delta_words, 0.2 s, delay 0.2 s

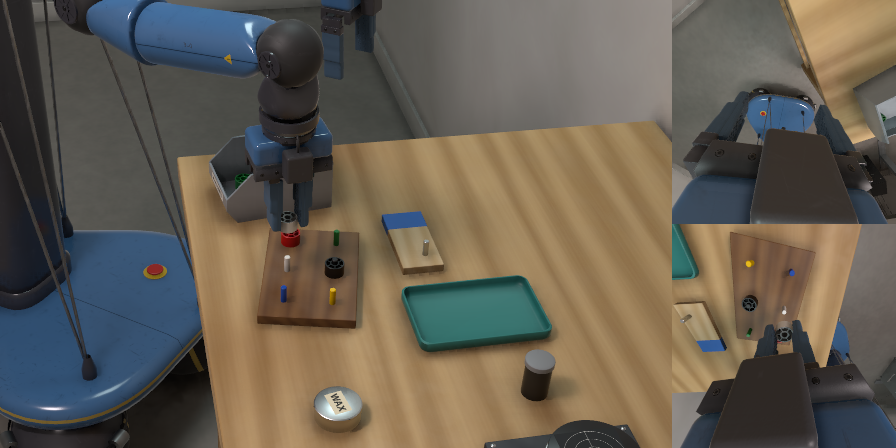R -31 805 1121, 0 100 1, -95 0 -33, 24. L 48 790 1516, 4 100 -4, -45 -2 -89, 94. Camera 902, 2 59 81, 100 -4 0

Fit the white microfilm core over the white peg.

R right 1 near 5 tipaway 0 close 5 L away 1
